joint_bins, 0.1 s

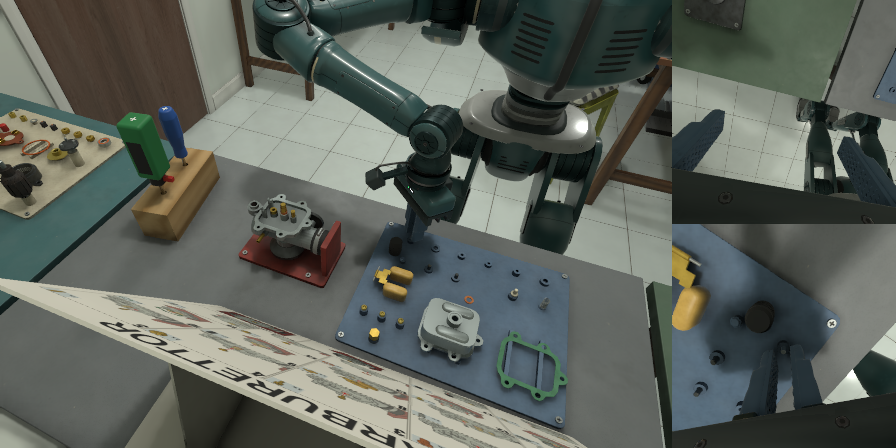R joints 88 46 -107 122 -101 75 -56, 359 -161 30, 0 0 -100, -72 -70 0, 14. L joints 141 77 -110 115 -67 113 -140, 331 366 308, 0 0 -100, 0 -100 0, 110. Torso joints 362. Base. Camera 861 -113 563, -63 -25 -73, -37 93 0

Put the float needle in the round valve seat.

127 128 127 128 127 127 128 32 128 128 128 128 128 128 128 255 128 128 128 128
